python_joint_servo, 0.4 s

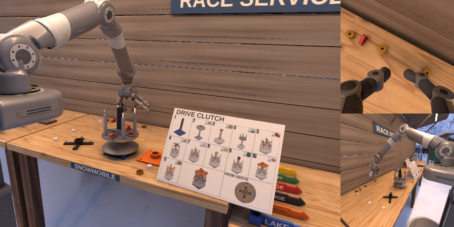R joints 0 58 16 80 -14 24 62, 787 179 126, 34 23 -91, 55 -83 0, 23, tips 0 -24 176, 30 123 159, 0 22 178, -30 125 157. Torso joints 874. Base. Camera -292 -740 496, 84 48 -27, 50 -86 5
arm.servo_j([0.005, 1.016, 0.285, 1.397, -0.236, 0.425, 1.091])
arm.gripper.move(0.023)
arm.move_thumb(0.000, -0.024, 0.176)
arm.move_index(0.030, 0.123, 0.159)
arm.move_middle(0.000, 0.022, 0.178)
arm.move_ring(-0.030, 0.125, 0.157)
torso.move(0.874)
base.move(0.000, 0.000, 0.000)

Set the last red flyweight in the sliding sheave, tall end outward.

arm.servo_j([-0.350, 1.152, 0.048, 1.140, -0.356, 0.537, 1.743])
arm.gripper.move(0.024)
arm.move_thumb(0.000, -0.025, 0.176)
arm.move_index(0.030, 0.125, 0.156)
arm.move_middle(0.000, 0.023, 0.178)
arm.move_ring(-0.030, 0.124, 0.157)
